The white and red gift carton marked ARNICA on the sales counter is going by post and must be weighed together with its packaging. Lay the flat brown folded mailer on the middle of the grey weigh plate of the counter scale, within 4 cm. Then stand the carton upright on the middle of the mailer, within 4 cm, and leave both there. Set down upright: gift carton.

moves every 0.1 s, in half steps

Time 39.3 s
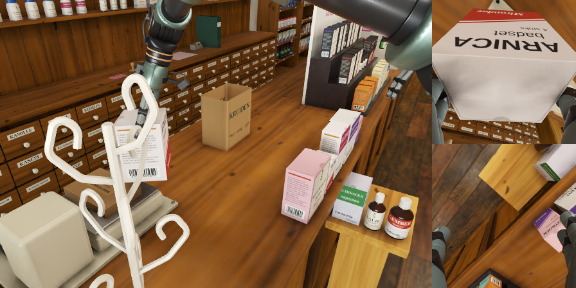C529 R675592511500600500402500482126t500425646i512574647m488574647e689561436 L459579426468594493504494400117t500567648i512433648m488434648e512492365

L463484497500522500500
L463486494501522501500
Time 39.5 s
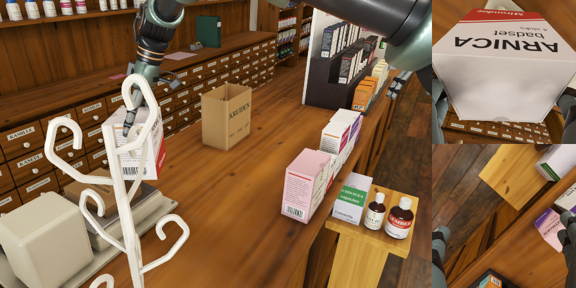C529 R675592511500600500402500482126t500425646i512574647m488574647e689561436 L454578427468595496495494400117t500567648i512433648m488434648e512493365

L465486493501520501500
L467486493500520500500
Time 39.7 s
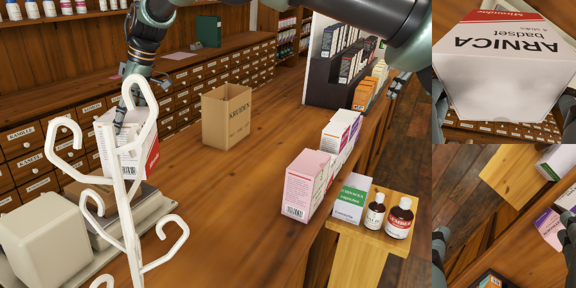C529 R675592511500600500402500482126t500425646i512574647m488574647e689561436 L450577426467595499487495401117t500567648i512433648m488434648e511494364

L469488494500522500500
L470490493501520501500
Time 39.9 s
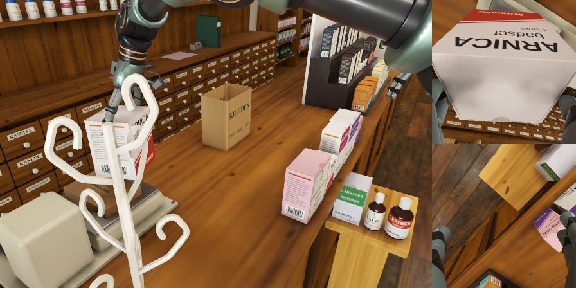C529 R675592510500600500402500482126t500425646i512574647m488574647e689561436 L445577426468595502479495402117t500567648i512433648m488434648e511495365

L470490490501520501500
L472490489501520501500
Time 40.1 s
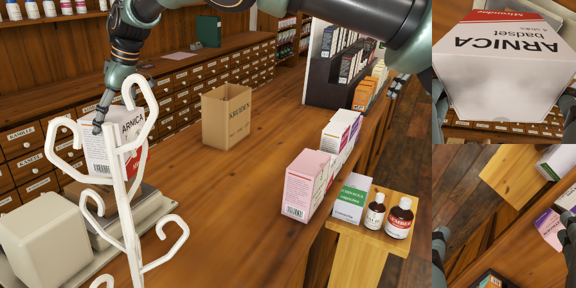C529 R675592511500600500402500482126t500425646i512574647m488574647e689561436 L440576426468595505470495405117t500567648i512433648m488434648e511497365

L473492487501520501500
L475496486501520501500
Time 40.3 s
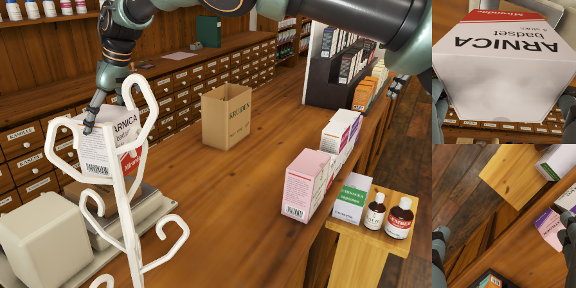C529 R675592511500600500402500482126t500425646i512574647m488574647e689561436 L437576425469595508463496407117t500567648i512433648m488434648e510498365

L476500487500520503500
L477502486500520503500
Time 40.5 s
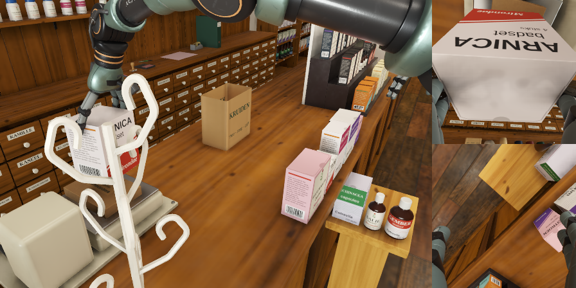C529 R675592510500600500402500482126t500425646i512574647m488574647e689561436 L434577424469595510457496410117t500567648i512433648m488434648e510500366

L482506487501518501500
L484510487501514501500
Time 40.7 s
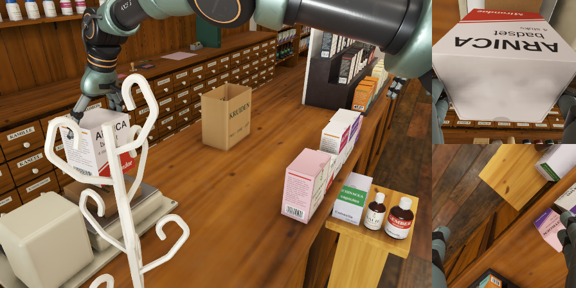C529 R675592511500600500402500482126t500425646i512574647m488574647e689561436 L430579423470594513449496414117t500567648i512433648m488434648e509502366

L489518489500512503500
L496524490500510503500
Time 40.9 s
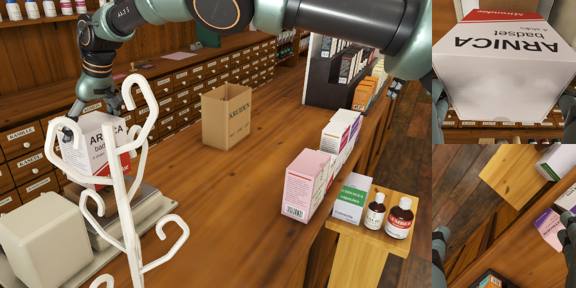C529 R675592511500600500402500482126t500425646i512574647m488574647e689561436 L428581422470594515445495417117t500567648i512433648m488434648e509504367

L501528493501504501500
L506528494
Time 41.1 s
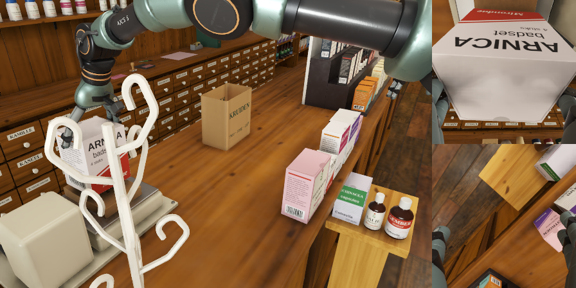C529 R675592511500600500402500482126t500425646i512574647m488574647e689561436 L428585422470594516443495418117t500567648i512433648m488434648e509506368

L507520496
L507508496
